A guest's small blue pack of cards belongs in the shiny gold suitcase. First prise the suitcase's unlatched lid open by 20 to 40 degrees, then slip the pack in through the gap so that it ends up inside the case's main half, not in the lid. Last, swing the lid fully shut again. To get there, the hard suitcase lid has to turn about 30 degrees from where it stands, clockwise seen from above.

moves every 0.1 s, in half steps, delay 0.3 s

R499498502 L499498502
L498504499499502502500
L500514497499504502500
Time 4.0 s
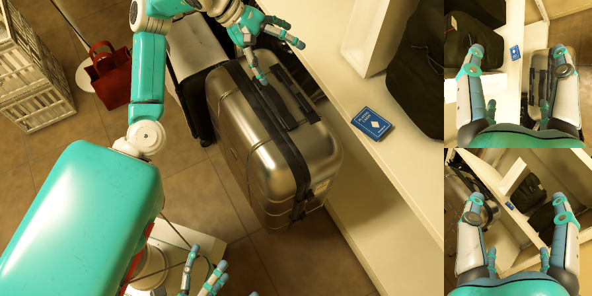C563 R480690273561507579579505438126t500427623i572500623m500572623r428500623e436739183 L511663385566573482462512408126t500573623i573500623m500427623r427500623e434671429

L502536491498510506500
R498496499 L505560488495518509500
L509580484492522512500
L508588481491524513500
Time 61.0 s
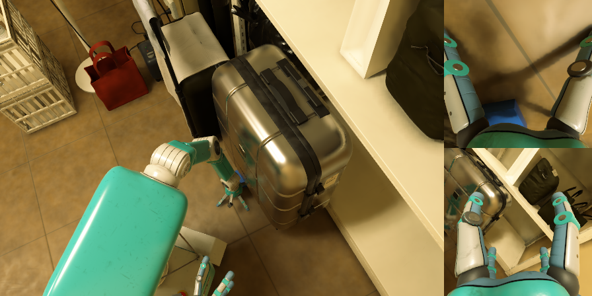C563 R480725273561507579579505438126t500427623i572500623m500572623r428500623e452783195 L468935401504600503417505444126t500605599i603500601m500395599r396500601e450811401

L468496493
L467498482m500498498
L468498475
L465498476
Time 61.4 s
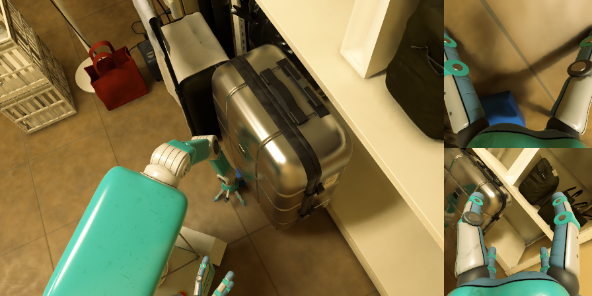C563 R480725273561507579579505438126t500427623i572500623m500572623r428500623e452783195 L463935405503600503417505444126t500605599i603500601m500395599r396500600e447810403

L465498476m500497496
L468498475m500497496
L468498475m500497496
L468498478m500497496
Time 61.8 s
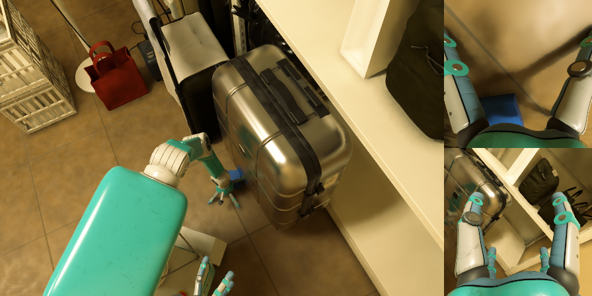C563 R480725273561507579579505438126t500427623i572500623m500572623r428500623e452783195 L456935401503600503418504444126t500605599i604500601m500396600r396500600e438811404

L475498483
L484498488m500497495
L492492494
L500484500
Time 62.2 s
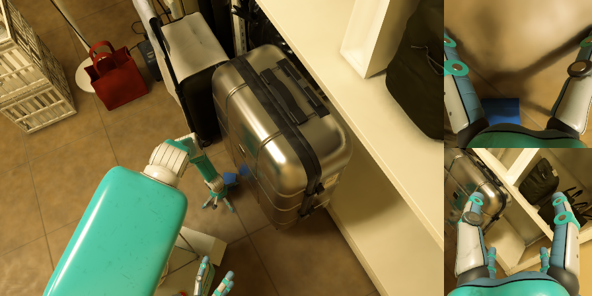C563 R480725273561507579579505438126t500427623i572500623m500572623r428500623e452783195 L450935396503600503417504444126t500605599i604500601m500396600r396500600e431811403

L506474505
L511466505500498500500m500499498
L515460505497496501500m500499499
L517458506496494503500m500499499
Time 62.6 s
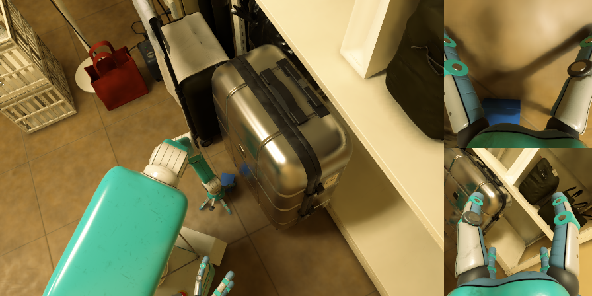C563 R480725273561507579579505438126t500427623i572500623m500572623r428500623e452783195 L448933395503600503418504444126t500605599i604500601m500395599r396500600e430809406

L515466505496494503500
L509476504496496503500
L505486503
L502494501499498502500
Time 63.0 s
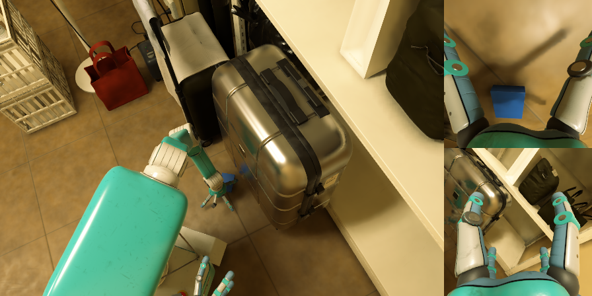C563 R480725273561507579579505438126t500427623i572500623m500572623r428500623e452783195 L451925396502600501419502441126t500605599i604500601m500396601r396500600e431804413

hold
hold
hold
hold
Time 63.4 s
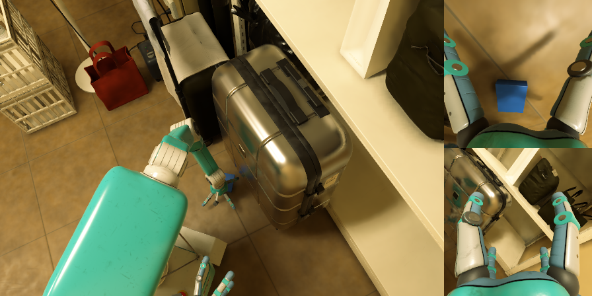C563 R480725273561507579579505438126t500427623i572500623m500572623r428500623e452783195 L452923396500600500421500439126t500605599i604500601m500396600r396500600e432802414

Lt500499501i500500499m500501500r500500501
Lt500492508i493500507m500507507r507500507
Lt500482517i482500516m500518516r518500516
Lt500476518i475500518m500525518r526500519
Lt500478514i478500514m500522514r524500516
Li487500506m500513506
Lt500493503i495500501m500505501r508500504
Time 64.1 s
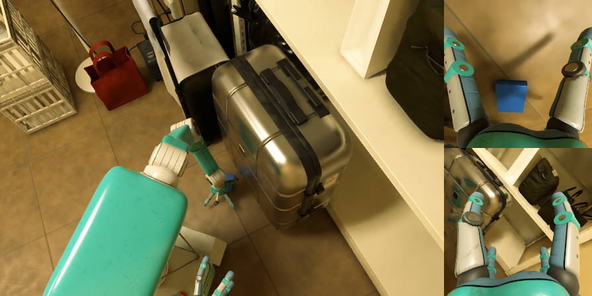C563 R480725273561507579579505438126t500427623i572500623m500572623r428500623e452783195 L452923396500600500421500439126t500592613i591500613m500409613r406500611e432802414

Li500500499m500500499
Li503500498m500497498
L503498504500502500500t500497501i500500499m500500499r505500502
L505498512498504499500t500491502i490500501m500510501r515500504
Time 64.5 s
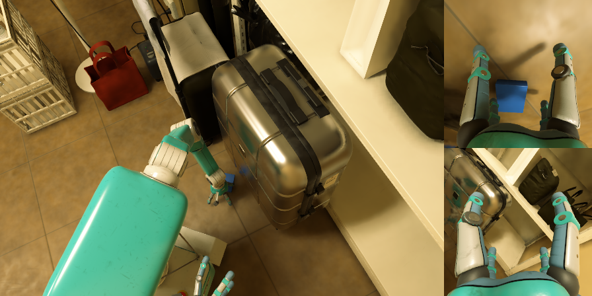C563 R480725273561507579579505438126t500427623i572500623m500572623r428500623e452783195 L452923396500600500421500439126t500573623i570500626m500431626r426500623e432802414

L512502521496506500500t500497501i499500499m500501499r506500502
L517504528493510501500t500491502i488500501m500512501r514500503
L520508528493510501500t500501499i505500497m500494497r498500499
L513512520t500494501i495500500m500505500r508500501
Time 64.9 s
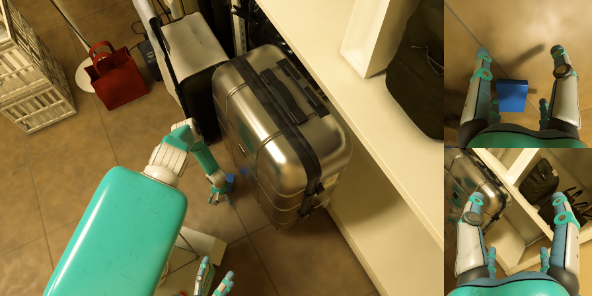C563 R480725273561507579579505438126t500427623i572500623m500572623r428500623e452783195 L453923398500600499419500441117t500567625i563500628m500437628r435500626e435802415

L505518507t500507498i511500496m500489496r490500497
L501520503t500506498
L500518500i510500497r490500497
L500512500500502500500
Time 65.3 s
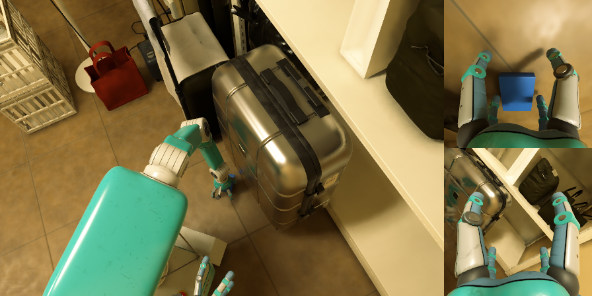C563 R480725273561507579579505438126t500427623i572500623m500572623r428500623e452783195 L456926403499600495416497445111t500564625i560500627m500439627r440500627e443802413

L500506500
hold
hold
Lm500499499
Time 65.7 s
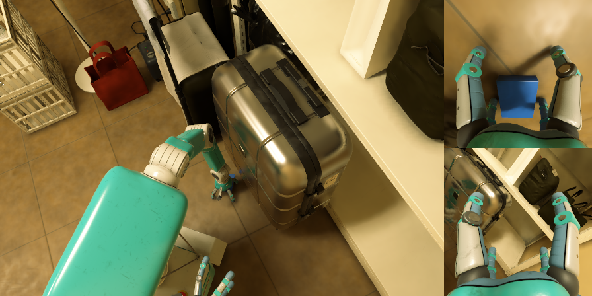C563 R480725273561507579579505438126t500427623i572500623m500572623r428500623e452783195 L456930403499600495416497446126t500570623i570500624m500430624r430500624e446805410

Lt500490500i492500499m500507499r508500499
Lt500487500i489500500m500511500r511500500
Lt500489500i489500500m500512500r512500500
Lt500493500i489500500m500513501r513500501
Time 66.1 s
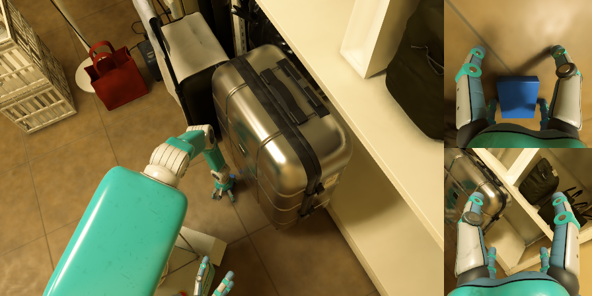C563 R480725273561507579579505438126t500427623i572500623m500572623r428500623e452783195 L457930403499600496416497446126t500570623i570500624m500431623r429500623e445805410

Lt500495500i489500500m500513501r513500501
L498498495t500495500i491500500m500512501r513500501
Lt500495499i496500499m500505500r506500500
Lt500495500i497500500m500505500r506500500
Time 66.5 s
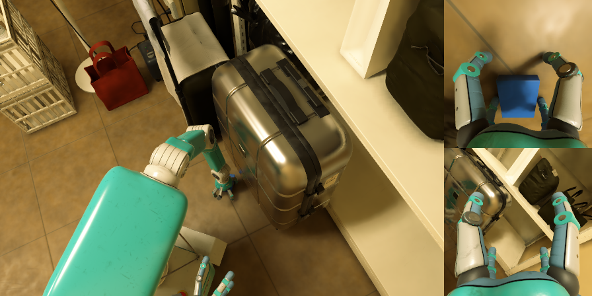C563 R480725273561507579579505438126t500427623i572500623m500572623r428500623e452783195 L457930404499600496416497446103t500557623i556500624m500441623r439500623e445805410

Lt500499500m500505500r501500500
Li499500500
Lt500499500m500506500
Lt500501500i499500500m500503501r503500501
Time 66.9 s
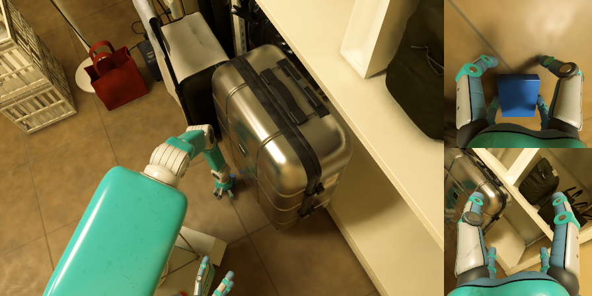C563 R480725273561507579579505438126t500427623i572500623m500572623r428500623e452783195 L457930404499600496416497446092t500550623i549500623m500445623r444500623e445805410

Lt500494500i489500499m500512500r514500501
Lt500485499i475500496m500526498r528500498
Lt500475496i464500490m500539492r542500493
Li472500491m500537492
Lt500512501i522500503m500502500r506500500
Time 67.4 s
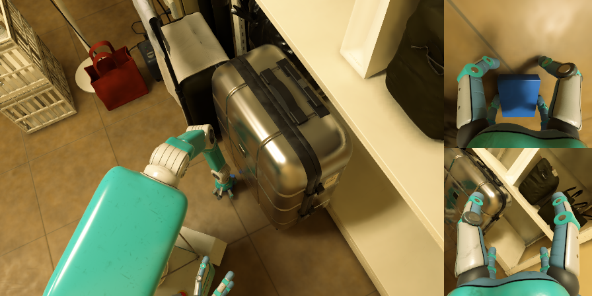C563 R480725273561507579579505438126t500427623i572500623m500572623r428500623e452783195 L457930404499600496416497446082t500545623i539500622m500449623r445500623e445805410

Li530500504r507500500
Li533500502r508500500
Li513500500m500504500r510500500
Li501500500
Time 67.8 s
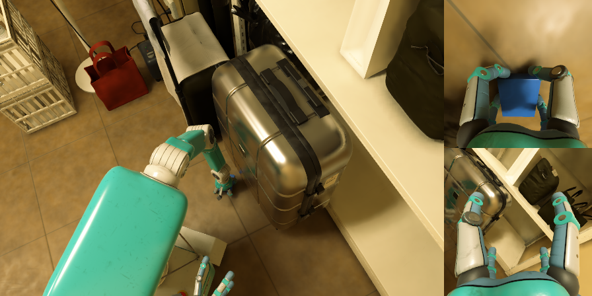C563 R480725273561507579579505438126t500427623i572500623m500572623r428500623e452783195 L457930404499600496416497446080t500542623i539500623m500448623r446500623e445805410

Li495500500m500506500r512500500
Lr513500500
Lm500507501
L498496495m500508501r514500500
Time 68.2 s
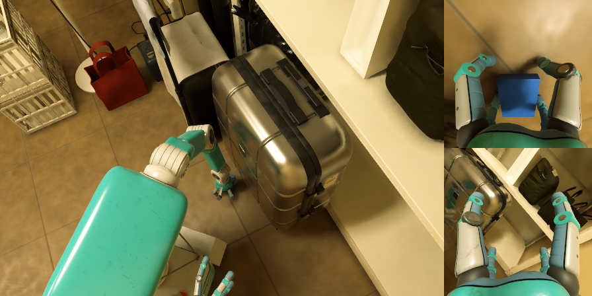C563 R480725273561507579579505438126t500427623i572500623m500572623r428500623e452783195 L457930403499600496416497446087t500548623i551500623m500448623r446500623e445805410

L498492495m500509501r515500500
L497486496r515500500
L495476497m500512500r515500500
L491462496m500514500
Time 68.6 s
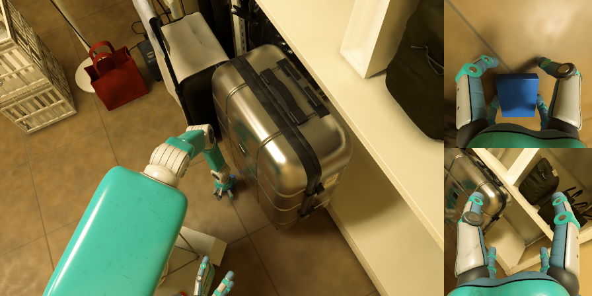C563 R480725273561507579579505438126t500427623i572500623m500572623r428500623e452783195 L457929403499600495416497446089t500548623i549500623m500446623r448500623e445805410

L492450489498500499500m500515500r514500500
L491440478496504500500m500516499r515500499
L492430467495508502500m500517499
L492426458494510504500m500518499
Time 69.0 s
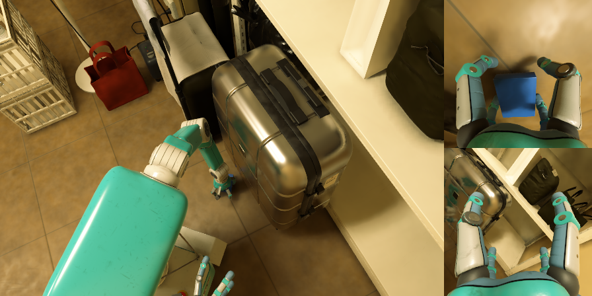C563 R480725273561507579579505438126t500427623i572500623m500572623r428500623e452783195 L455922401499600495416497446089t500548623i549500623m500446623r450500623e440799417

L493428454491510505500m500519499r516500499
L494440462492510503500m500520499
L494460475495506502500
L495478487m500521498r517500499
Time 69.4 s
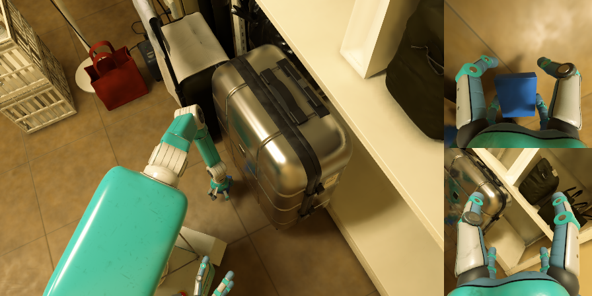C563 R480725273561507579579505438126t500427623i572500623m500572623r428500623e452783195 L453908393496599490413492452089t500548623i549500623m500446623r450500623e437790425

Lm500522498
L501496498m500523498r517500498
Lm500523498r518500498
Lm500524497r519500498
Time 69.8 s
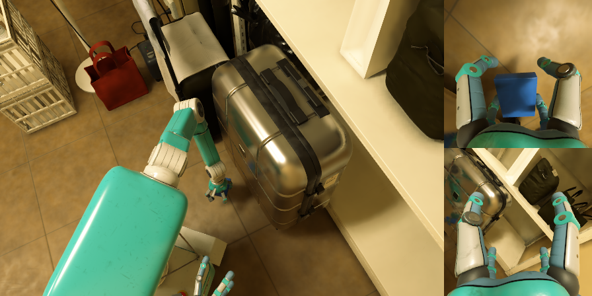C563 R480725273561507579579505438126t500427623i572500623m500572623r428500623e452783195 L452902389495599488412490454088t500548623i549500623m500447623r449500623e438786427

Lm500524497r520500498
R497496501 L500496500m500524497
R496486500e496490500 L503488499m500524497r522500498e498492499
R495470502499500497500e491474500 L505474498499502497500m500525497e497478501
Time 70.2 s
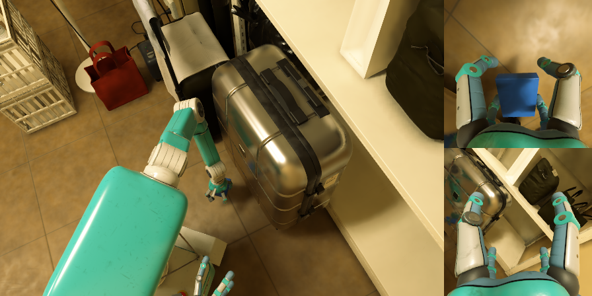C563 R480725273561507579579505438126t500427623i572500623m500572623r428500623e452783195 L453902389495599488412490454087t500548623i549500623m500448623r448500623e438786427

R495454502e487460500 L505458498r523500497e497464501
R497446501e487452500 L503448499m500526497r524500497e497454505
R497444501e487450500 L500444500e497452505
R498450499e485454499 L497450501r525500497e498454504
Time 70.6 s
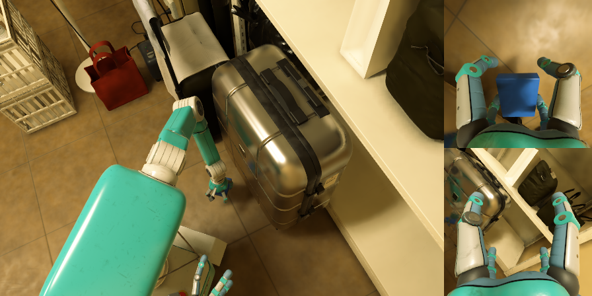C563 R479720274561507579579504438126t500427623i572500623m500572623r428500623e451778195 L454897389496599487411491455086t500548623i549500623m500449623r448500623e437782427

R498456499e481460497 L497456501m500527497r526500497e497460501
R500458500e481462497 L500456500e497460501
R500458500e482462500 L497456501m500528497r527500496e497460501
R500460500e482462500 L496458503e497460501
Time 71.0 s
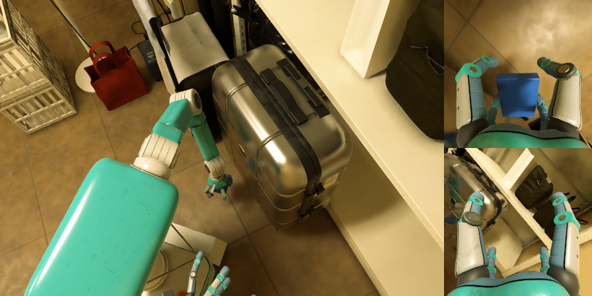C563 R479709273561507579579504438126t500427623i572500623m500572623r428500623e448767195 L454887389496599487411491455086t500548623i549500623m500449623r448500623e437772428

R500460500e481462497 L495458502m500529496r528500496e497462501
R503468499e477468498 L496464500r529500496e499466497
R503480499501500503500e477482498 L495478502501500503500r529500495e501478494
R503494499 Lm500530496r530500495e500492496
